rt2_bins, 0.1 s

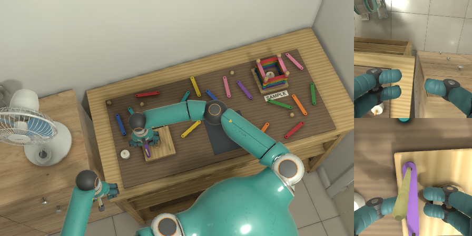R 508 156 36, 0 0 -100, -19 -98 0, 27, tips 0 -23 129, 12 21 131, -12 21 131. L 335 393 155, 1 1 -100, 14 99 1, 27, tips 0 23 129, 12 -22 130, -12 -22 130. Base. Camera -132 202 1585, 40 -13 -91, -44 -90 -7

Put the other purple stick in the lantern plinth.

0 128 128 133 128 128 128 200 128 128 128 128 128 128 128 128 128 128 128 128 128 128 128 199 128 128 128 128 128 128 128 128 128 128 128 128
